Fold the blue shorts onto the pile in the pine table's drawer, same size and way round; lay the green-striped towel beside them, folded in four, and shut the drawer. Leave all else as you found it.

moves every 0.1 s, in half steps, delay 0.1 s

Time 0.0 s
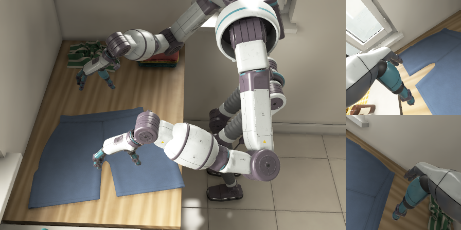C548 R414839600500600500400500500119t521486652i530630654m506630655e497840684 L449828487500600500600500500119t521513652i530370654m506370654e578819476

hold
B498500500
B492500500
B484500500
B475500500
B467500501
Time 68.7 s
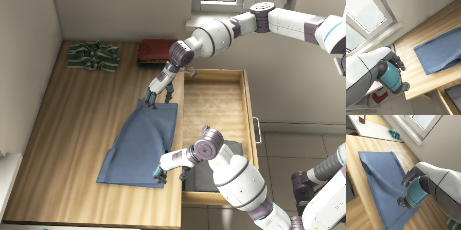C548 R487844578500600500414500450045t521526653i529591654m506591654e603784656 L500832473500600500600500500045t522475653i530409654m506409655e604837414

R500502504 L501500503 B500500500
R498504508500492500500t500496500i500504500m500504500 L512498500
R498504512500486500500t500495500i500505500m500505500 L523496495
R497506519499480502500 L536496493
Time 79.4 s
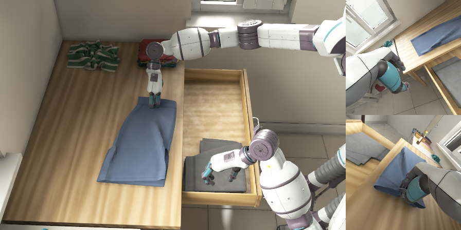C548 R481872606499600494488494401014t522545652i530578654m506580654e588794638 L543826468500600500600500500045t522475653i530409654m506409655e630844402

Rt500484499m500515499
R499500497
R499500497i500501500
hold
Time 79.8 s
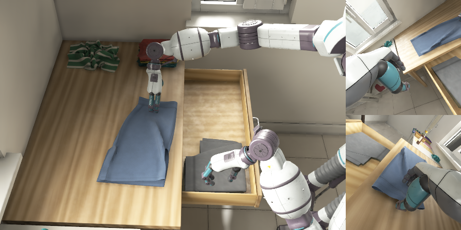C548 R481872605499600494488494401071t521512653i530604654m506603654e588795638 L543826468500600500600500500045t522475653i530409654m506409655e630844402

R499498497
hold
R500500496
hold
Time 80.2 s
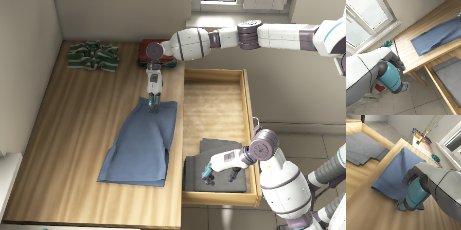C548 R481872605499600494488494401073t522511653i530605654m506604654e588795638 L543826468500600500600500500045t522475653i530409654m506409655e630844402

R500500496
hold
hold
R499500497
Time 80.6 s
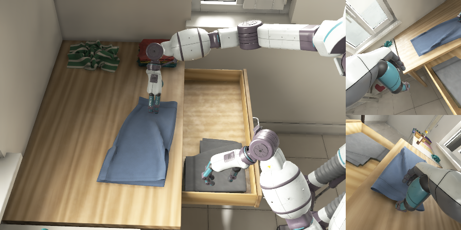C548 R481872604499600494488494401073t522511653i530604654m506604654e588795638 L543826468500600500600500500045t522475653i530409654m506409655e630844402

hold
R499500497
R499500497
hold
